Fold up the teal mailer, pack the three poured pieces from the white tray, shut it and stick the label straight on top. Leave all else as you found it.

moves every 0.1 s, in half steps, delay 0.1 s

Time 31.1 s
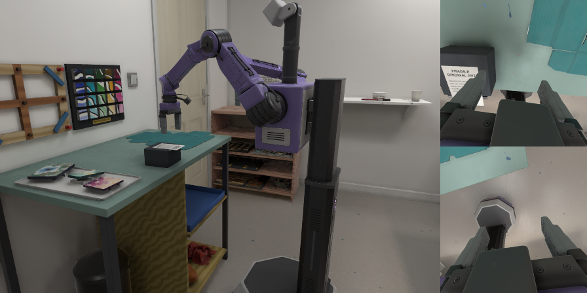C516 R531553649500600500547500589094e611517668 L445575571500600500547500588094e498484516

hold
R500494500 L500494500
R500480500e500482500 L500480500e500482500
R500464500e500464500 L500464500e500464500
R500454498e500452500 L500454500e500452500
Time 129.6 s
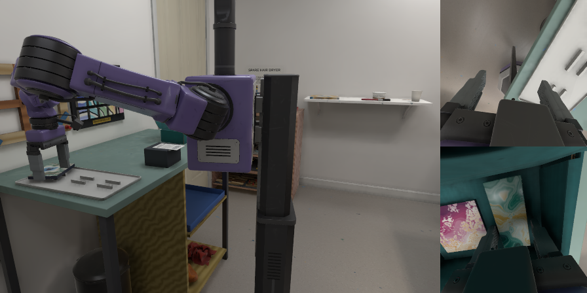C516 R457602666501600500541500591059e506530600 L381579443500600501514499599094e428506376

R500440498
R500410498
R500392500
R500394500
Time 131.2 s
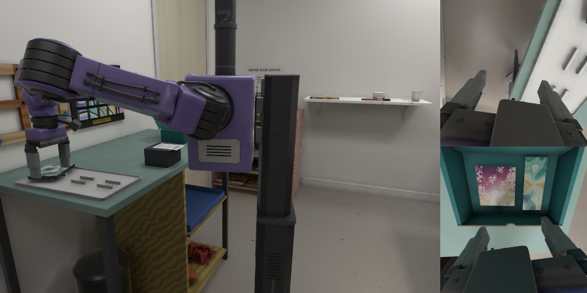C516 R460577647497600504520497598094e526539597 L377579447497600498529503596094e426507380

R445500379503460503500 L475506521497526505500
R445502379503460505500 L478504524495526505500
R443502381503460505500 L478502524495526505500
R438502384503460505500 L476502523495526505500
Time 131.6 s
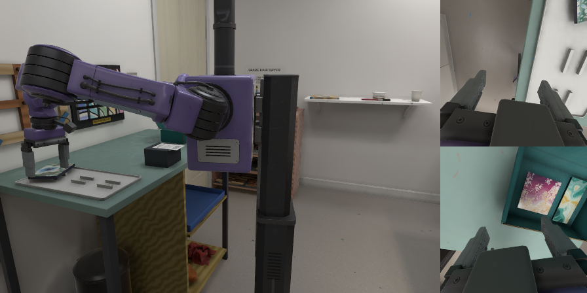C516 R450577625493600507495493600094e530542595 L372580451494600496545507589094e424509386

R427502389503460503500 L475504521497526505500
R419504394503460503500 L475506521497526505500
R411506402503460503500 L476504523496526507500
R406508407503460505500 L476504523496526507500e490516524
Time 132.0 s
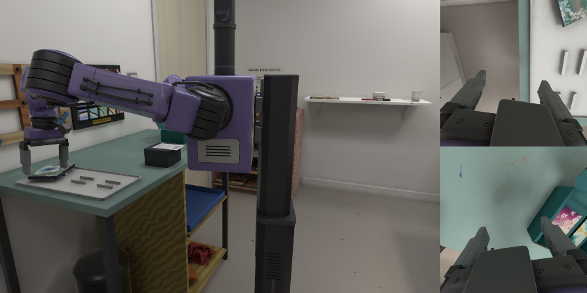C516 R436577605490599508470489595094e526539597 L367581455490599495559510580094e422511391

R403508413505460505500 L476504523495526505500e493518523
R401508412505460505500 L477504521495526505500e492516525
R401508412505460505500 L476504523495526505500e494514525
R400508414505460505500 L476504523497526505500
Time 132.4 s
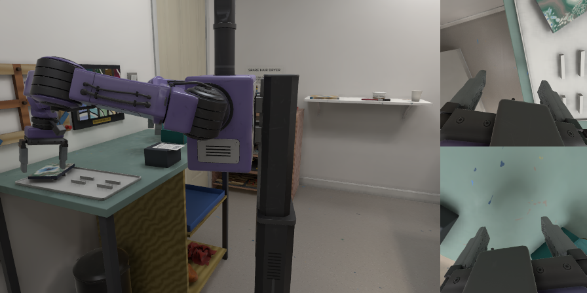C516 R418579589485599508447485584094e511529600 L363582460485599494572515568094e420514396

R400508414505460505500 L476502523497526505500
R400508414505462505500 L477502521497526505500
R399508412505460507500 L477504521497526505500
R399508412505460507500 L477504521495526505500
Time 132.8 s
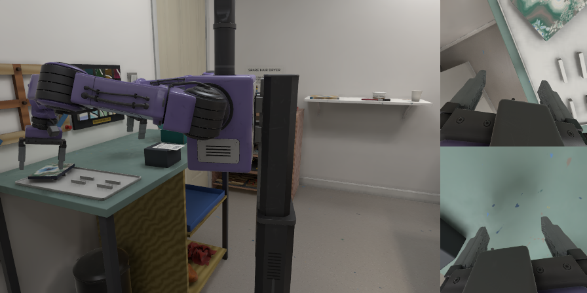C516 R400580573481598508429481567094e492519597 L358582464481598494582519555094e419516401

R401506412505460505500 L476504523494526507500
R400506414505460505500e401492447 L476502523496526507500
R400508414505460505500 L476504523497526505500
R399508412505460507500 L477504521497524505500
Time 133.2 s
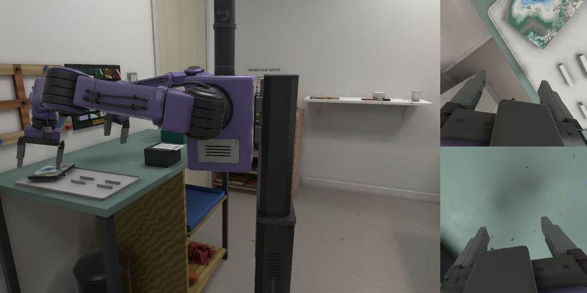C516 R381581558477597506414477546094e472514588 L354583469476597495589524539094e419518406

R399508412505460507500 L476504523495526505500
R401508412505460505500 L476502523495526505500
R401508412505462505500e419526412 L478504524495526505500e500520527
R401506412505462505500e425536405 L477504521497526505500
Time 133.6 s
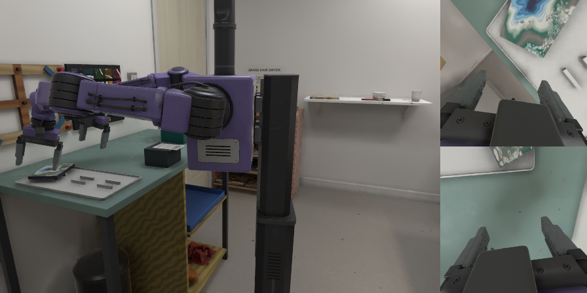C516 R362583542473596502406473522094e455516575 L349584473473596496593527523094e419520411

R399508412505460507500 L477504521497526505500
R402508414505462507500 L477502521497524505500
R434506440505474505500 L484502515497516505500
R468504470
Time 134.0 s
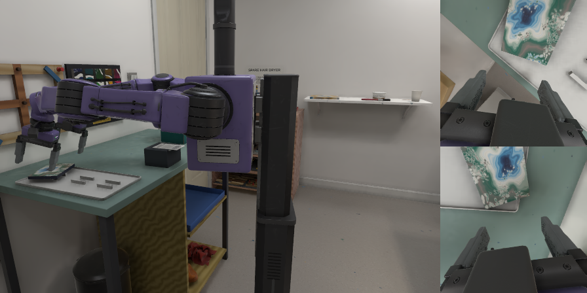C516 R344584526471596498404471498094e442522555 L345584477470595498595530507094e419524416

R493500494502496502500 L500500502500502502500
L503498503
hold
hold
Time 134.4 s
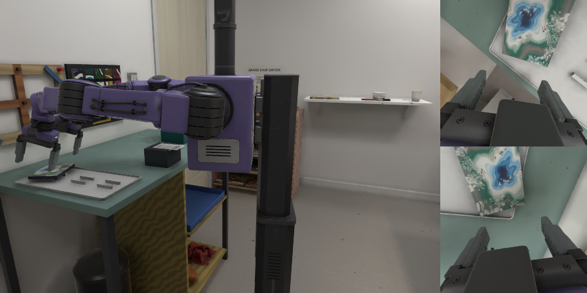C516 R342584525470595498405470495094e439524549 L345584478468595498595532505094e419524417

R498500498
R500512498500502502460 L500512502500500500460
R502538500500502502460 L500536508500502498460
R503556503500502502460 L499554512500502498460
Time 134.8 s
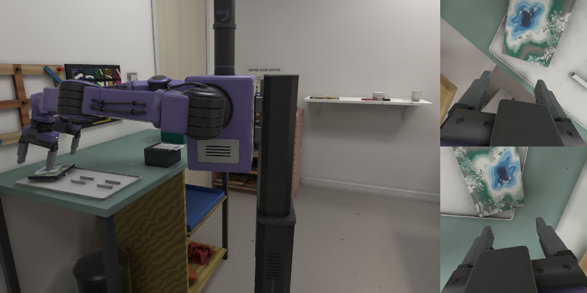C516 R342585524469595499405469496062e439524549 L345586478469595499595532505064e419524417

R502554502500502500460 L500552510500502498460
R502540500500502500463 L499538504500500500460
R502526498 L500526500
R502520498 L500520500
